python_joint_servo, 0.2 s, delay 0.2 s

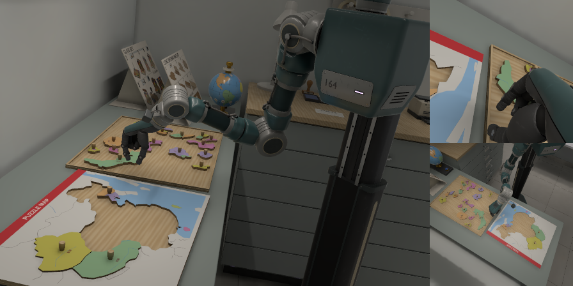R joints -12 14 27 117 -8 -84 45, 360 -448 76, 1 -1 -100, 42 -91 2, 11, tips 15 29 125, 15 65 126, 7 44 72, -10 41 65, -22 39 58. Torso joints 777. Base. Camera 959 545 564, -63 -70 -33, -76 63 14
arm.servo_j([-0.211, 0.251, 0.464, 2.038, -0.140, -1.463, 0.781])
arm.gripper.move(0.011)
arm.move_thumb(0.015, 0.029, 0.125)
arm.move_index(0.015, 0.065, 0.126)
arm.move_middle(0.007, 0.044, 0.072)
arm.move_ring(-0.010, 0.041, 0.065)
arm.move_little(-0.022, 0.039, 0.058)
torso.move(0.777)
base.move(0.000, 0.000, 0.000)

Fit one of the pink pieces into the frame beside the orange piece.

arm.servo_j([-0.418, 0.222, 0.710, 2.108, -0.019, -1.405, 0.780])
arm.move_index(0.015, 0.066, 0.126)
arm.move_middle(0.007, 0.044, 0.075)
arm.move_ring(-0.010, 0.040, 0.066)
arm.move_little(-0.021, 0.039, 0.059)
